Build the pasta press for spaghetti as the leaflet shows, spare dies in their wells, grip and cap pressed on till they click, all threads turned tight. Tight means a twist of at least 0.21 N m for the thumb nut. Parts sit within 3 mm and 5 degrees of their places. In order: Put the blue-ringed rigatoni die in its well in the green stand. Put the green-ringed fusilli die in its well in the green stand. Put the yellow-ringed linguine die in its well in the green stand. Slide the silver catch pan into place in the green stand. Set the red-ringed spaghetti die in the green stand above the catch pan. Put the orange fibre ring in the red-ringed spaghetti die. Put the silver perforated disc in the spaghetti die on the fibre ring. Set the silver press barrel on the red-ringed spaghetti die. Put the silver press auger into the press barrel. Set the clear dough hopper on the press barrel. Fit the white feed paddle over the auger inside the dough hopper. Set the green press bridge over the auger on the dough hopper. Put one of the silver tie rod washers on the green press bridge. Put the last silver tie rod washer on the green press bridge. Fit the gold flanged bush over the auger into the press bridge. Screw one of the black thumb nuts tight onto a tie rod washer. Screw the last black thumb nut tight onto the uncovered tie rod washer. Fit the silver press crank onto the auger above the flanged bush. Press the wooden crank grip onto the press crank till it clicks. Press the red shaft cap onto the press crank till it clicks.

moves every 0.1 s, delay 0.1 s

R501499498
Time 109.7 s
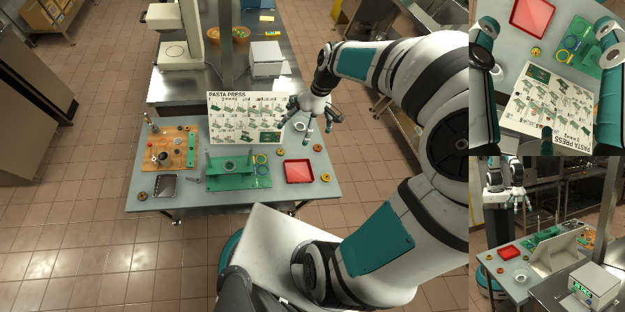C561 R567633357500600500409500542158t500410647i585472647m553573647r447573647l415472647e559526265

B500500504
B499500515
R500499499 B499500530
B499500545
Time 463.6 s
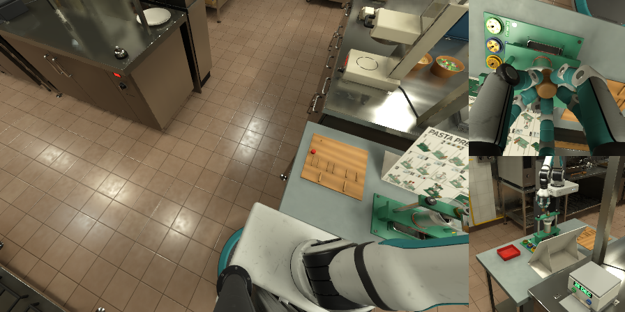C561 R686643265499600499457501590025t500478647i521493647m513516647r489516646l481493646e598534248

R499490500t500496499i504499499m502504499r497504499l495499499
R498481501t500492500i507498499m505508499r494508500l492498500
R492477509t500493501i506499500m504507500r495507501l493498501
R485481518500499500500t500497501m503504501
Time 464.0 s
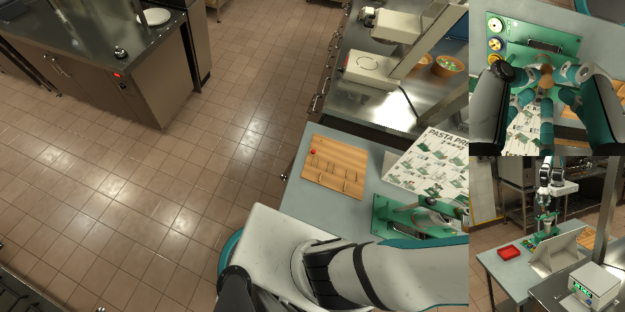C561 R685638265499600499457501590036t500473646i525491646m515520645r485520645l476492645e596533248

R477492529i501500501
R472502537500499500500
R469510540501498500500
R469513540
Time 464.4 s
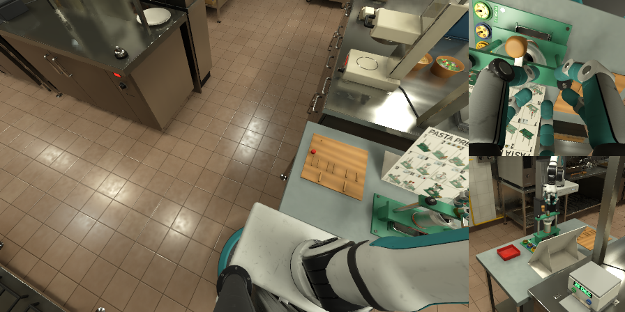C561 R674637281500600499455501589041t500472647i527491647m517523647r483523646l473491646e588530251

R470516539
R471518539500499500500
R471520538500498500500
R471521537
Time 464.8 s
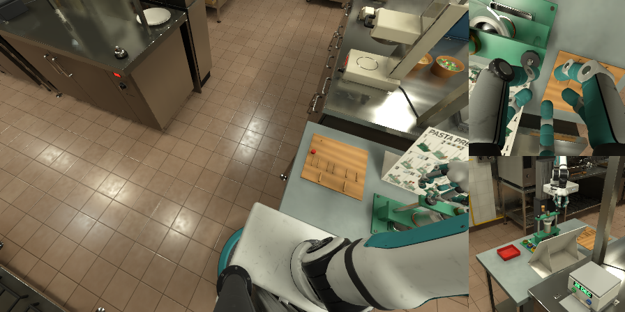C561 R664644296500600498454501589041t500472647i527491647m517523647r483523646l473491646e586529255

R472521537501499501500
R472522537501499501500
R472523537501498500500
R472524536
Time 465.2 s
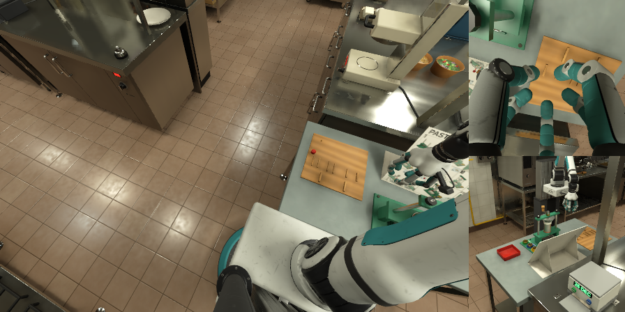C561 R652653313499600498452501588041t500472647i527491647m517523647r483523646l473491646e586531262

R472524536501499500500
R473524535501499500500
R473525535
R473526535501499500500
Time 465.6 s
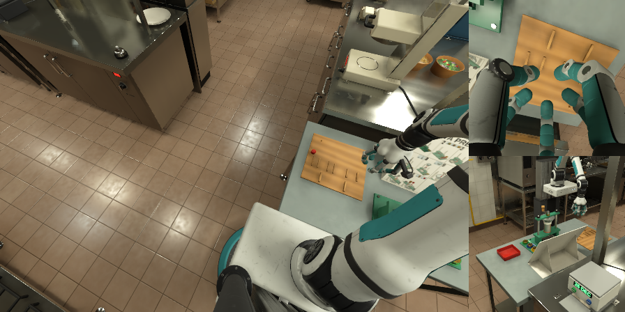C561 R639666331500600499451501587041t500472647i527491647m517523647r483523646l473491646e588536274

R473526535501498500500
R474527535
R474527535501499500500
R474528533501499500500
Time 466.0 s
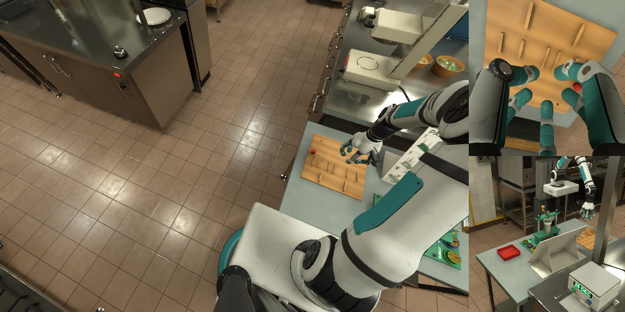C561 R629676345500600499449501586041t500472647i527491647m517523647r483523646l473491646e588541284

R475529533
R475530533501499500500
R476531532501498500500
R477532530
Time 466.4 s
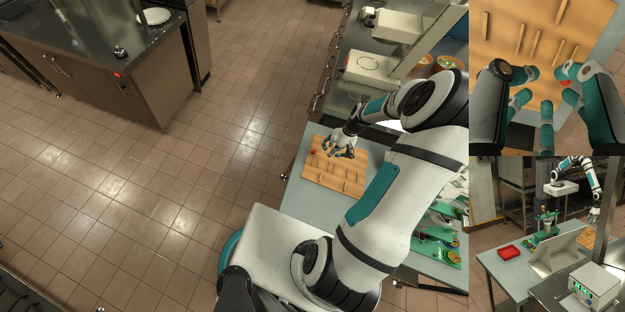C561 R618689360500600499448501585041t500472647i527491647m517523647r483523646l473491646e587551296

R480531525
R484528520501499500500
R491523513
R495517507
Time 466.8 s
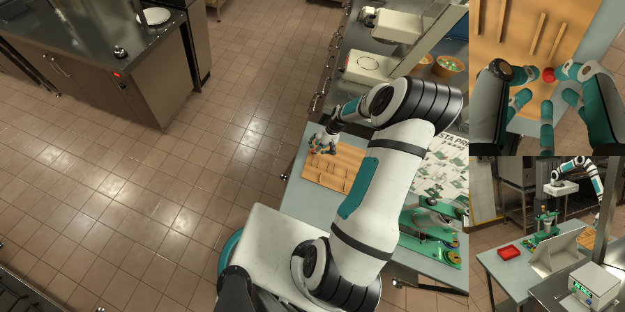C561 R610704370500600499446501584041t500472647i527491647m517523647r483523646l473491646e585564308

R498509502
hold
hold
hold
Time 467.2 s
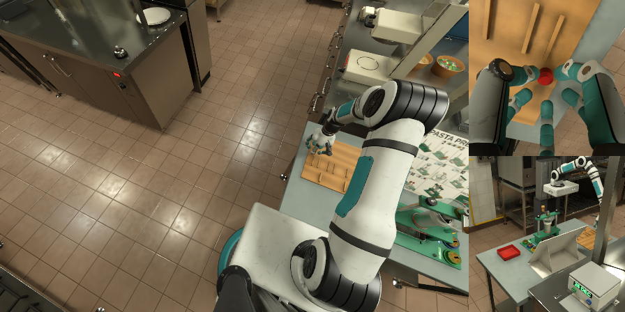C561 R610706371500600499446501584041t500472647i527491647m517523647r483523646l473491646e585566310

hold
hold
R502499498
hold
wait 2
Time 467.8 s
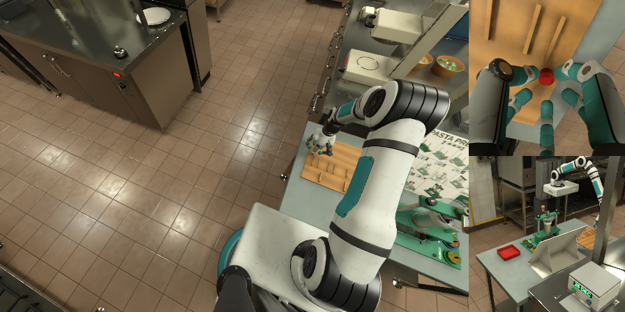C561 R610706371500600500446501584041t500472647i527491647m517523647r483523646l473491646e585566310

R501507498t500502500i498501500m498498500r501498500l502501500
R502514497t500505498i494502497m496495497r503495498l506502498
R502515498t500501500i499500500m499499500r500499500l501500500
R501511499t500502499i497501499m498498499r501498499l502501499
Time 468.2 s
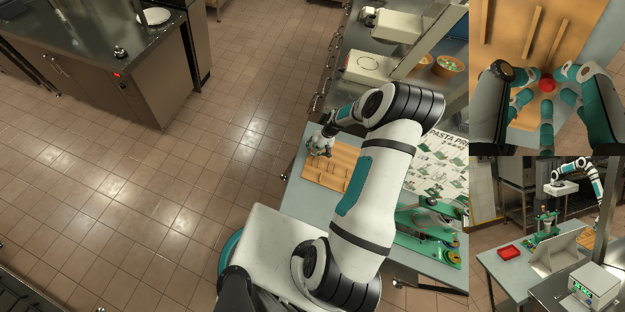C561 R611710371500600499446501584035t500475646i524492645m515520645r485521646l476492646e586568311

Rt500506498i492503497m495493497r505493497l508503497
R500501499t500499500i501500500m500501500r500501500l499500500
Rt500503499i495501498m497496498r503496498l505502498
Rt500496502i505498503m503504503r498504503l495498503
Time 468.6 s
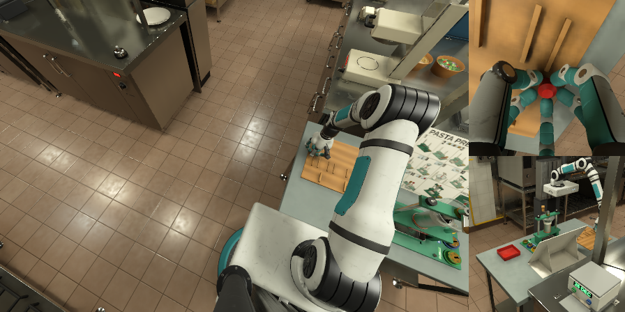C561 R611713371500600500446501584029t500477645i520493644m513518644r487518644l479493644e586570312

Rt500499501i503499502m502502502r498502502l497499502
Rt500502501i500500502m500500502r500500502l500500502
Ri497501501m498497501r502497501l503501501
Rt500504500i496501500l504501500
Rt500504501i495502500m497496500r503496500l505502500
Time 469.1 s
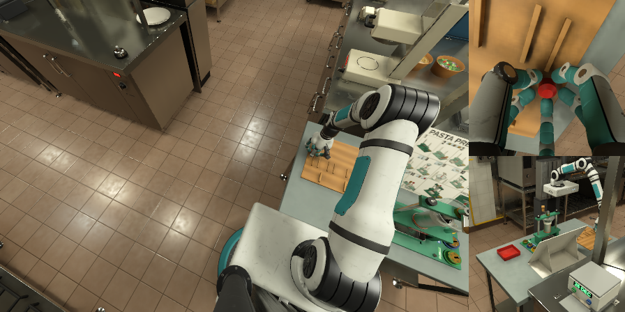C561 R611713371500600500446501584028t500478646i521493647m513518647r487518647l479493647e586570312

Rt500504501i495502500m497495500r504495500l505502500
Rt500505500i495502500m496495500r504495500l505502500
Ri499500500m499499500r502497500l501500500
Rt500509495i487504493m492489493r508490493l512504493
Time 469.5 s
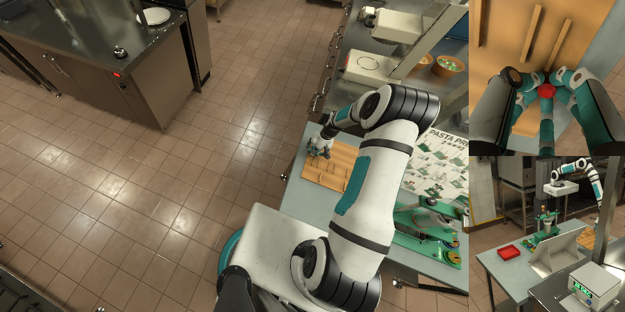C561 R611712371500600500446501584021t500481647i518494647m511515648r489515648l482494647e586570312

Rt500517489i476508484m485480483r515480483l524508484
R501498499t500523484i469510476m480473475r519473475l531510476
R501489499t500522485m481474476r518474476l530509477
R502479497m482474477r518475477l529509478
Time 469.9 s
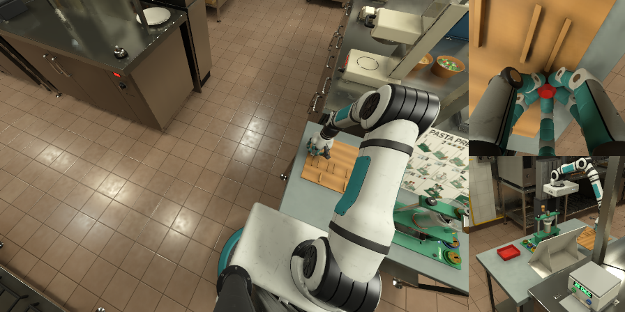C561 R611712371500600500446501584017t500483646i516495646m509514646r490513646l484495646e586570312

R507470491500501500500t500521486
R514466483500502501500
R521463476500503501500
R525464472500503500500
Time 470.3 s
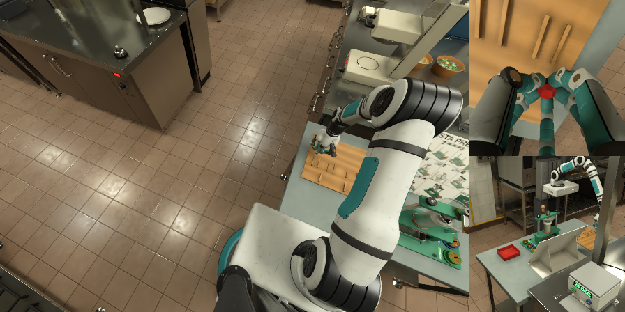C561 R614701367500600500448500585017t500483646i516495646m509514646r490513646l484495646e586561306

R527465469500503500500
R528467468500503500500
R529468468499504500500
R530469467499504500500
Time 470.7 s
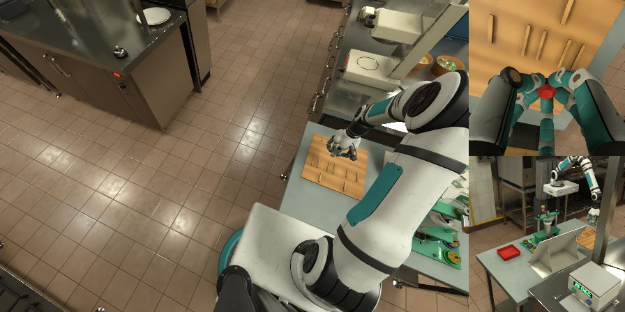C561 R625686355500600501452499588017t500483646i516495646m509514646r490513646l484495646e589550294

R530470467499504500500
R529470466499504500500
R530471467500503500500
R530471466500503500500
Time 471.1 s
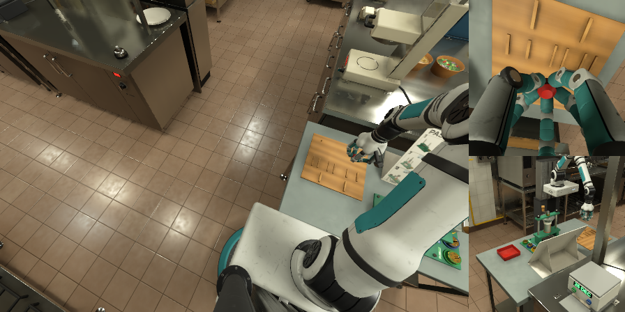C561 R637674341500600500457500590017t500483646i516495646m509514646r490513646l484495646e590542282

R530472465499504500500
R531473466499504499500
R531473466499504499500m483473477
R531473465500504500500
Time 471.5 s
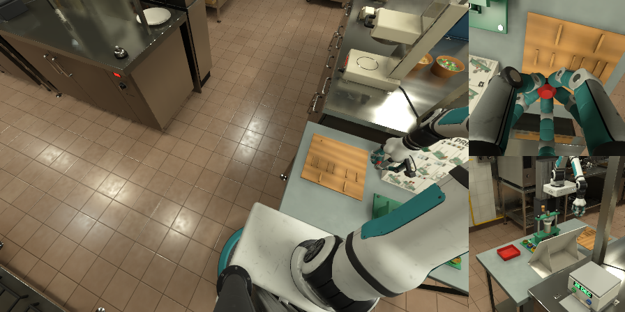C561 R652660325500600500463500593017t500483646i516495646m509514646r490513646l484495646e591535269

R531474465500504500500
R531475465499504500500
R531476464499504500500
R531476464500504500500
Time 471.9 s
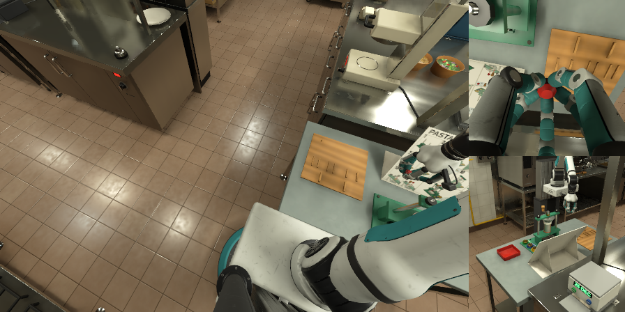C561 R663651311500600500468500595017t500483646i516494646m510513646r491513646l484495646e592534263

R531477464500504500500
R532478463499504499500
R533480463499504499500
R532482463500504500500
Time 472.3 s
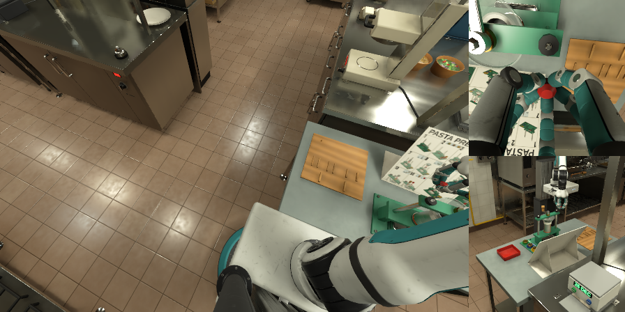C561 R677641296500600500473500596017t500483646i516494646m510513646r491513646l484495646e594533257

R530487465500504500500
R526493469499504500500
R518500479
R510506488500501499500
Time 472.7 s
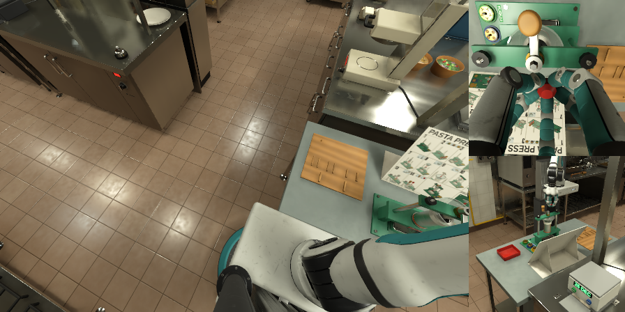C561 R689636281500600500479500598017t500483646i516494646m510513646r491513646l484495646e599535253

R504505494500501499500i470511477r517474477l528509479
R501502497
hold
R499500499
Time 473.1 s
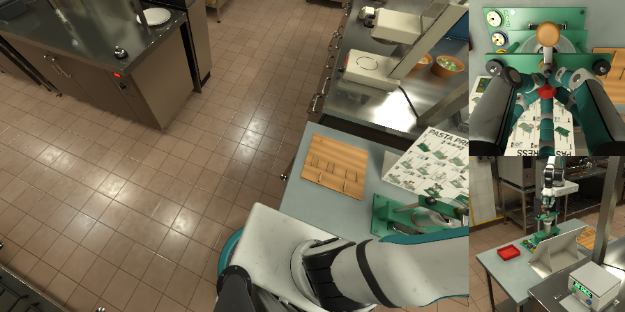C561 R693638278500600500480500598017t500483646i516495646m510513646r490513646l484495646e602537253

hold
hold
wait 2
R498499500
R497499500
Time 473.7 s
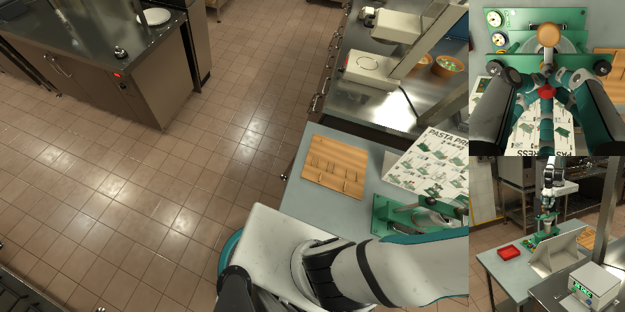C561 R693638278500600499480501598017t500483646i516495646m510513646r490513646l484495646e602537253

hold
hold
hold
R499506500501500501500
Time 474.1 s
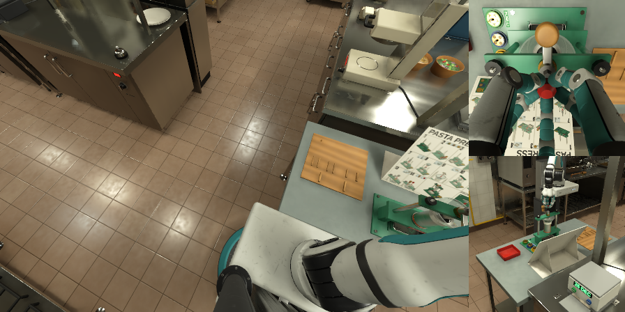C561 R692638278500600499480501598017t500483646i516495646m510513646r490513646l484495646e601536253

R499513501501500502500
R500515500501500502500
R500513500
R499511499
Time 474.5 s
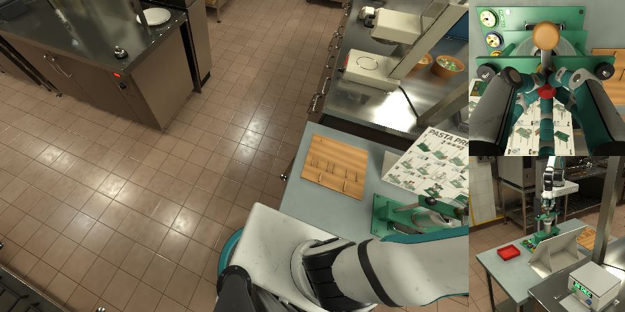C561 R692643278498600501480499598017t500483646i516495646m510513646r490513646l484495646e604538253

R498508499
hold
hold
hold
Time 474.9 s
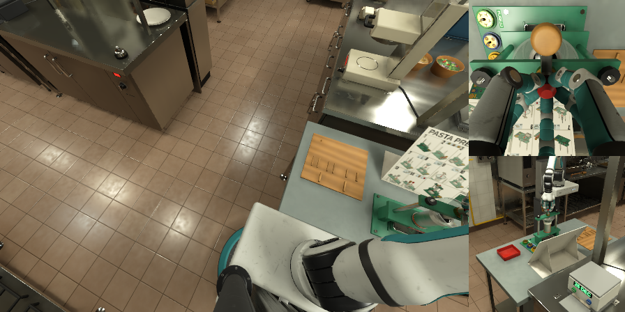C561 R692646278498600501480499598017t500483646i516495646m510513646r490513646l484495646e605539253

R499502500
R499506500
R499508499
R499510499t500521487m484473477l528508480
hold
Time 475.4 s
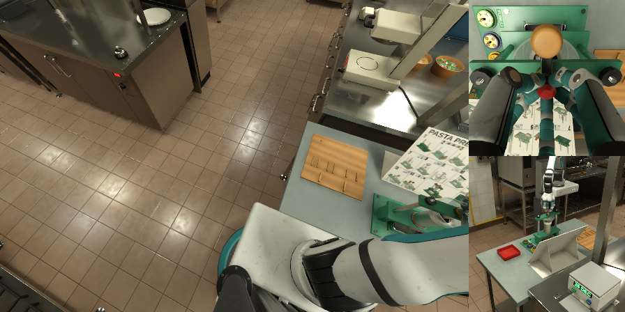C561 R693647278498600501480499598017t500483646i516495646m510513646r491513646l485495645e606539254

Rt500522486i471510478m482475478r518476478l529510479
hold
hold
R498504499
R498500499
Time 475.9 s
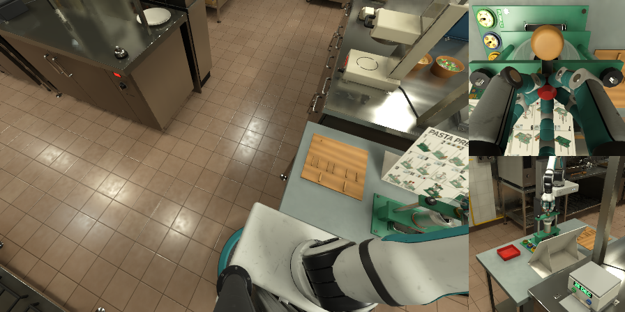C561 R693648278498600501480499598017t500484646i516495646m509514646r491513646l485495645e606540254

R499497499
R499494499
R499494499
hold
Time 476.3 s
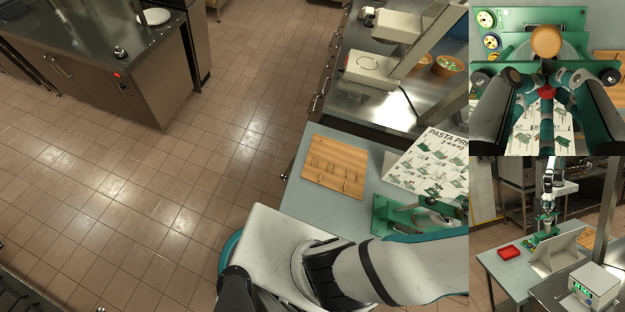C561 R692647278497600501480499598017t500483646i516495646m509514646r491513646l484495646e605539253

Rm483473477r518475477l530508478
R499496500
Rt500517490i477508484m487479484r514480484l523507484
R499499499t500506497i492503496m495492496r505493496l508503496
R498502499t500499500i500501500m500501500r500501500l500501500
Ri501500500l499500500
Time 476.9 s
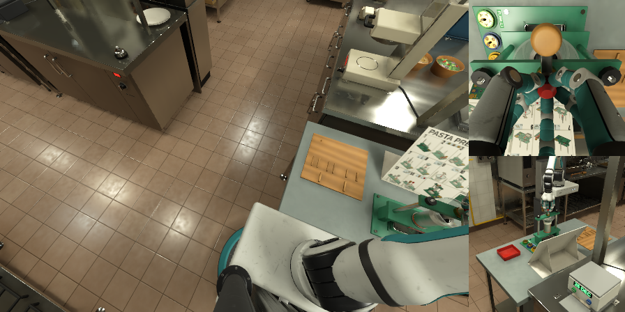C561 R692647278498600501480499598020t500482646i517494647m510515647r490514647l483495646e605539253

Rm500500499r500500499
R499500499t500500499i500500499m500500499r500500499l500500499
R499498499t500497499i502499499m501502499r499502499l498499499
R499491499t500492500i507498500m504506500r495506500l493497500
R499481499t500489501i511496500m507509500r493509500l489496500
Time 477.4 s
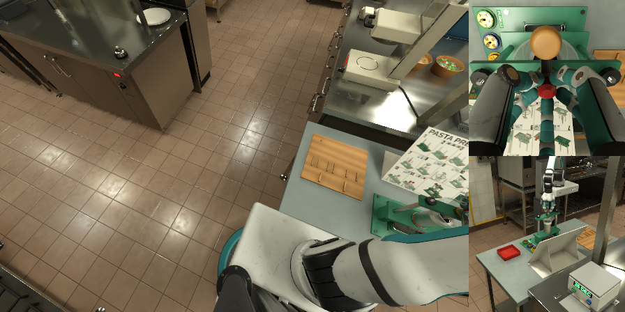C561 R692647278498600501480499598024t500480646i519494646m511517646r489516646l481494646e605539253

R500470499t500488501i512496501m508510501r492510501l488496501
R502463498t500489500i511496500m508509500r493510500l488496500
R510463495t500492500i509497500m506507500r494507500l491497500
R519467490t500495500l494498500
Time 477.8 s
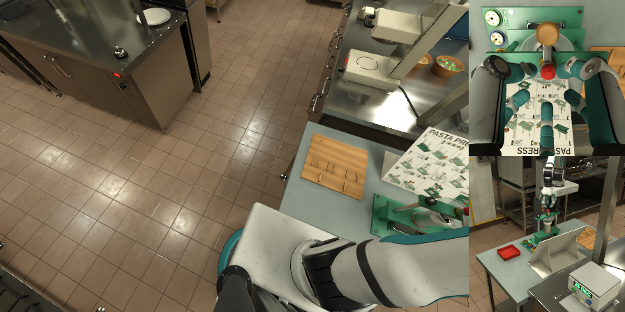C561 R693634278498600501480499598052t500465646i532490646m520527647r480527646l468490646e602537252

R527475487
R530481486
R525487488r500501500
R516491492
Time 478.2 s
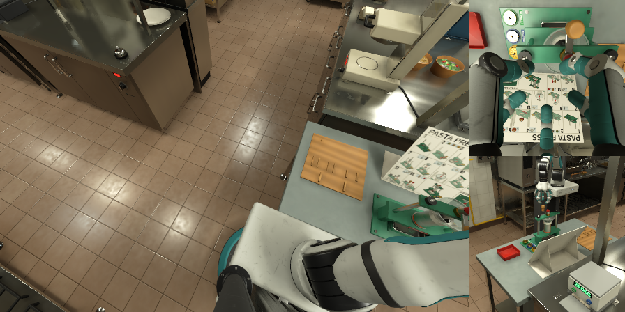C561 R705624272497600501480499598059t500462647i536488646m522530647r478530646l464488646e607540251

R507495496
hold
hold
hold
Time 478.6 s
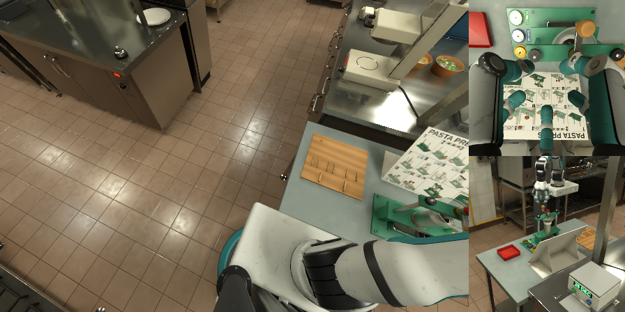C561 R708622271498600501480499598060t500462647i536488646m522531647r478531646l464488646e611543251

Rt500496500i503499500m502503500r498503500l496499500
Rt500493500i507498500m504506500r496506500l493498500
Rt500490500i510497500m506508500r494508500l490497500
Rt500489500i511496500m507509500r493509500l489496500
Rt500489500i511496500m507510500r493510500l489496500
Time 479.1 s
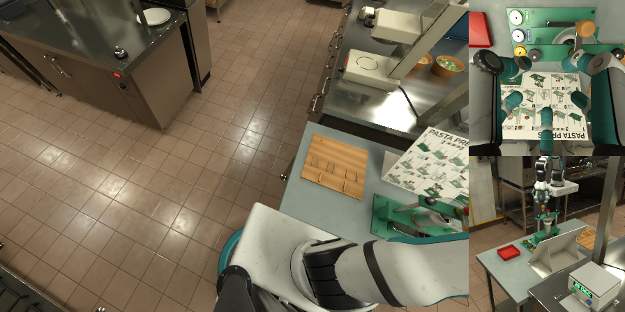C561 R708622271498600501480499598072t500456647i542486647m526535647r474536646l458487646e611543251

Rt500489500i511496500m507510500r493510500l489496500
Rt500489500i511496500m507510500r493510500l489496500
Rt500488500i512497500m507510500r493510500l488496500
Rt500488500i512497500m507510500r493510500l488496500
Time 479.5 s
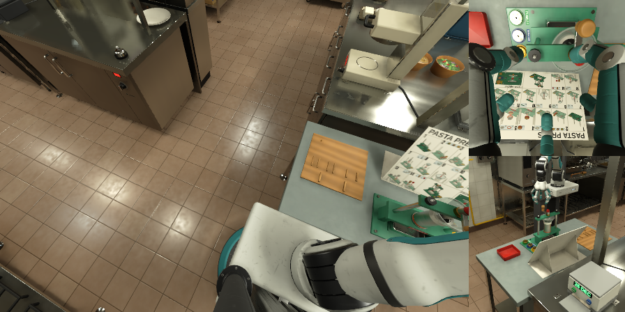C561 R708622271498600501480499598103t500440647i556481647m535548647r465548647l444482646e611543251

Rt500489500i511497500m507510500r493509500l489496500
hold
Rl496499500
Ri502499500
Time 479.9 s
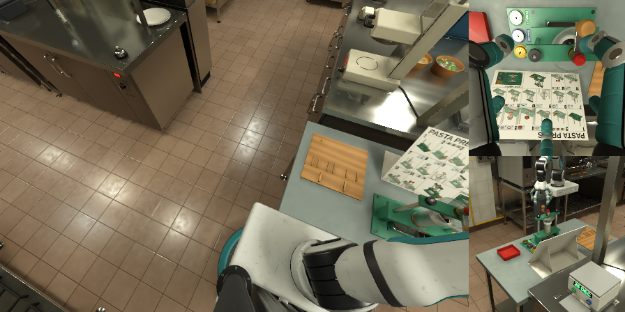C561 R708622271498600501480499598128t500428647i568478647m542558647r458558647l432477647e611543251

hold
hold
hold
hold
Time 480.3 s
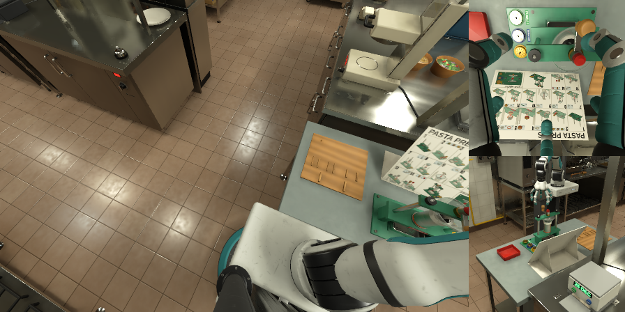C561 R708622271498600501480499598129t500427647i569478647m543559647r457558647l431478647e611543251

hold
hold
hold
hold
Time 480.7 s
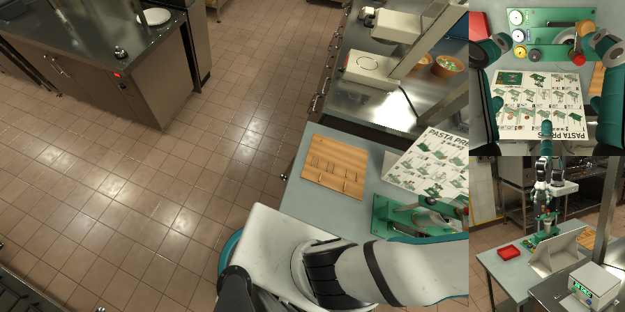C561 R708622271498600501480499598129t500427647i569478647m543559647r457558647l431478647e611543251

done
